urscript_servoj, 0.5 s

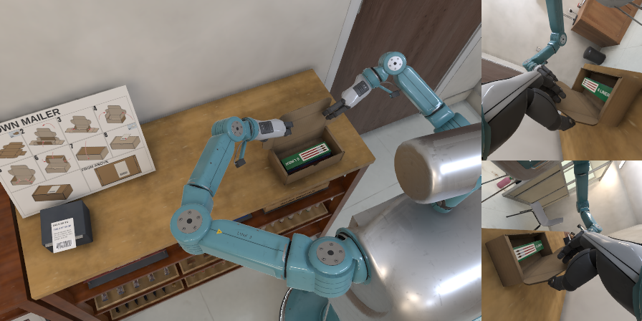R joints 58 27 -32 86 97 -83 -82, 532 -89 955, 26 42 -87, -41 86 30, 43, tips 14 18 124, 21 76 125, 4 76 125. L joints 82 51 -77 97 123 -48 -81, 522 118 956, 31 -36 -88, 23 93 -30, 44, tips 13 -17 124, 21 -76 125, 4 -76 125. Torso joints 265. Base. Camera -40 516 1964, 45 -23 -87, -40 -91 3
servoj([1.0042, 0.4733, -0.5551, 1.4976, 1.6914, -1.4481, -1.4367]) # right
rq_move(142) # right
set_thumb([0.014, 0.018, 0.124]) # right
set_index([0.021, 0.076, 0.125]) # right
set_middle([0.004, 0.076, 0.125]) # right
servoj([1.4229, 0.8926, -1.3410, 1.6930, 2.1543, -0.8405, -1.4194]) # left
rq_move(137) # left
set_thumb([0.013, -0.017, 0.124]) # left
set_index([0.021, -0.076, 0.125]) # left
set_middle([0.004, -0.076, 0.125]) # left
set_torso([0.265])
set_base([0.000, 0.000, 0.0000])

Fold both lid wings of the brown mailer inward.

servoj([0.8995, 0.5452, -0.5569, 1.7819, 1.4611, -1.2390, -0.9647]) # right
rq_move(139) # right
set_thumb([0.015, 0.018, 0.124]) # right
servoj([1.5503, 0.9560, -1.5312, 1.9306, 1.7381, -0.5444, -0.7124]) # left
rq_move(143) # left
set_thumb([0.017, -0.019, 0.124]) # left
